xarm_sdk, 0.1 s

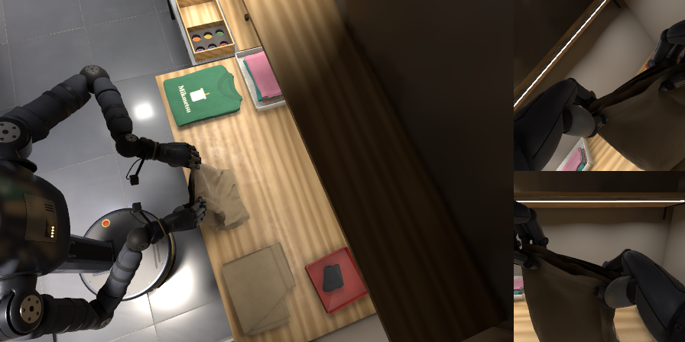R 526 -4 1099, 55 57 -60, 83 -29 48, 0, tips 13 44 122, 22 57 125, 3 58 126, -12 51 121, -27 53 109. L 541 109 1143, 46 -4 -89, -82 35 -44, 0, tips 18 -43 123, 20 -58 126, 3 -52 124, -13 -49 122, -27 -51 109. Base. Camera 594 -261 2136, 15 29 -95, 97 -25 7
right.set_servo_cartesian([526.1, -3.5, 1098.5, 141.5, -39.5, 97.3])
right.set_gripper_position(0)
right.move_thumb(13.4, 44.2, 122.1)
right.move_index(22.4, 56.6, 125.3)
right.move_middle(3.4, 57.6, 125.5)
right.move_ring(-12.3, 50.9, 121.4)
right.move_little(-27.2, 52.8, 109.3)
left.set_servo_cartesian([540.8, 109.0, 1142.8, -153.5, 7.4, -109.6])
left.set_gripper_position(0)
left.move_thumb(18.1, -42.6, 123.0)
left.move_index(20.4, -58.4, 126.3)
left.move_middle(3.1, -52.1, 124.5)
left.move_ring(-12.6, -48.7, 122.0)
left.move_little(-27.5, -50.7, 109.2)
base.move(0.0, 0.0, 0.0)

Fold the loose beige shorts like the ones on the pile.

right.set_servo_cartesian([510.8, 1.4, 1087.4, 141.4, -39.5, 97.8])
right.move_thumb(20.6, 77.8, 101.2)
right.move_index(19.3, 33.6, 114.1)
right.move_middle(4.6, 44.8, 119.7)
right.move_ring(-12.2, 51.4, 121.1)
right.move_little(-27.3, 52.8, 109.3)
left.set_servo_cartesian([525.0, 115.9, 1132.4, -153.7, 7.2, -109.5])
left.move_thumb(21.3, -78.2, 100.9)
left.move_index(19.5, -31.5, 113.6)
left.move_middle(4.6, -43.3, 119.6)
left.move_ring(-12.6, -48.6, 121.9)
left.move_little(-27.1, -51.4, 109.2)
base.move(-0.3, 0.0, 0.0)
